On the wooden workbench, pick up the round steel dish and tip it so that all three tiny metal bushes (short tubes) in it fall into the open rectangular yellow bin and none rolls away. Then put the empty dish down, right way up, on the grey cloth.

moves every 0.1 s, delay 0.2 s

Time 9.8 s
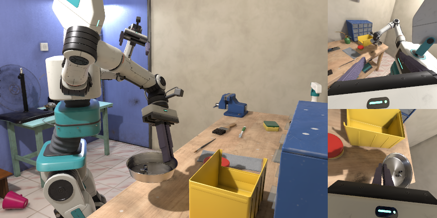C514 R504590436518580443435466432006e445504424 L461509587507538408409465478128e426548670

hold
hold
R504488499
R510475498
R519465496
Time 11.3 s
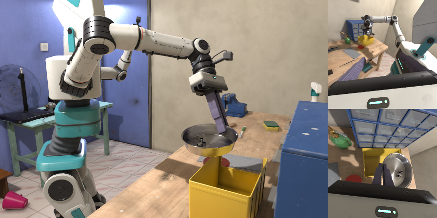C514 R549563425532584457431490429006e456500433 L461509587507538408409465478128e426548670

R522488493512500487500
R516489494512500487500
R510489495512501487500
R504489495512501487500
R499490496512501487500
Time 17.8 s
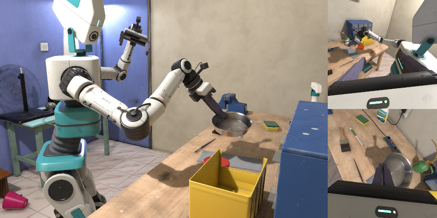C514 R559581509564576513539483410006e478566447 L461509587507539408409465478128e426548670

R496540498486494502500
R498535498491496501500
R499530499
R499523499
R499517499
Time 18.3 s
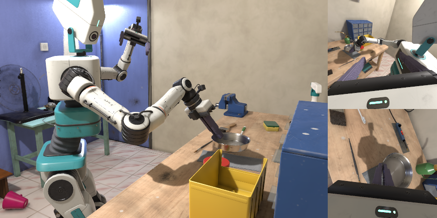C514 R558602509560580504549467419006e476570448 L461509587507538408409465478128e426549670

R500512500
R500510500
R500508500499500499500
R499506500
R499503500499500500500
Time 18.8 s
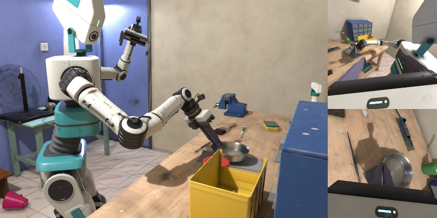C514 R558609509561579503548466419006e474573447 L461509587507538408409465478128e426549670

hold
hold
R500499500499500500534
hold
hold
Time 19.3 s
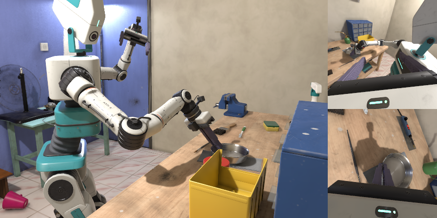C514 R558611509560580503549466420006e474573447 L461509587507538408409465478128e426549670

hold
hold
hold
R500500500
R496495500
R491487499
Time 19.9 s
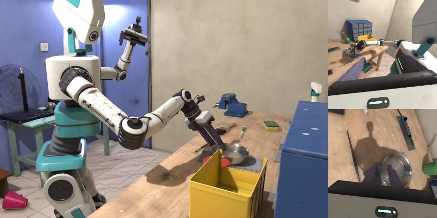C514 R558610509560580502549466420040e474573448 L461509587507538408409465478128e426549670

R484475499
R478464499
R478457499
R480456499
R484459499
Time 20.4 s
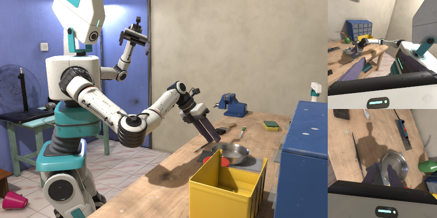C514 R549595509561579502549465420040e475568445 L461509587507538408409465478128e426549670

R488465499
R494478500
R498492501
hold
hold
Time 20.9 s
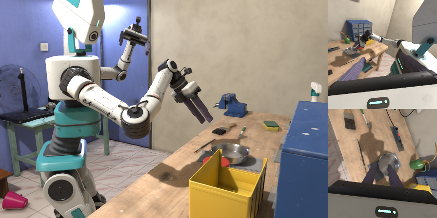C514 R543580508561580502549466420040e478563446 L461509587507538408409465478128e426549670

hold
hold
hold
hold
hold
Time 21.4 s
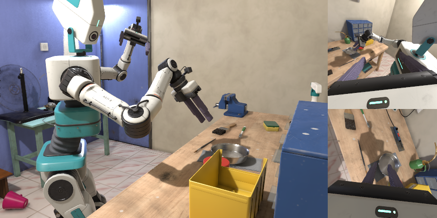C514 R543580508560580502549466420040e478563446 L461509587507538408409465478128e426549670

hold
hold
hold
hold
hold
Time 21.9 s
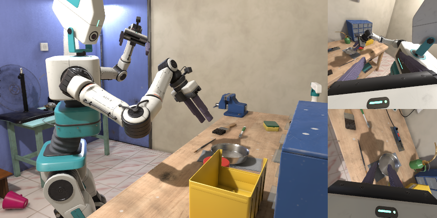C514 R543580508560580502549466420040e478563446 L461509587507538408409465478128e426549670

done
